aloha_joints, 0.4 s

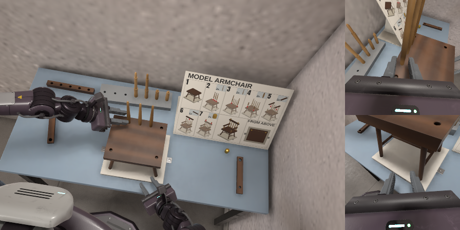R joints 66 77 -123 135 9 -15 -130, 343 -88 90, 47 67 -58, 82 -58 0, 34. L joints 93 69 -108 126 -21 -6 -96, 492 81 215, 47 -67 -58, -82 -58 0, 27. Torso joints 668. Base. Camera 99 -167 1191, 44 9 -89, 39 -91 10
[1.620, 1.201, -1.891, 2.195, -0.372, -0.100, -1.684, 0.24, 1.155, 1.344, -2.153, 2.363, 0.164, -0.257, -2.274, 0.31, 0.668, 0.000, 0.000, 0.000]

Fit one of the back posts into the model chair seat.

[1.632, 1.427, -1.875, 2.208, -0.434, 0.073, -1.797, 0.24, 1.344, 1.577, -1.985, 2.364, -0.183, -0.058, -2.074, 0.22, 0.668, 0.000, 0.000, 0.000]
